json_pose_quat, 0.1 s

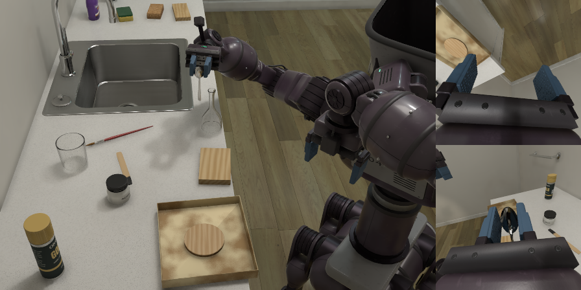R 334 -529 274, 84 54 6, 54 -84 4, 28. L 457 -50 288, 0 0 -100, 0 100 0, 94. Camera 1179 228 929, -60 -49 -63, -64 77 2
{"right": {"position": [0.334, -0.529, 0.274], "rotation": [0.192, -0.654, -0.205, -0.702], "gripper": 0.028}, "left": {"position": [0.457, -0.050, 0.288], "rotation": [0.000, 0.000, -1.000, 0.000], "gripper": 0.094}}

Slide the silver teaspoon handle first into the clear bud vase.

{"right": {"position": [0.280, -0.546, 0.284], "rotation": [0.202, -0.608, -0.168, -0.749], "gripper": 0.021}, "left": {"position": [0.456, -0.050, 0.288]}}
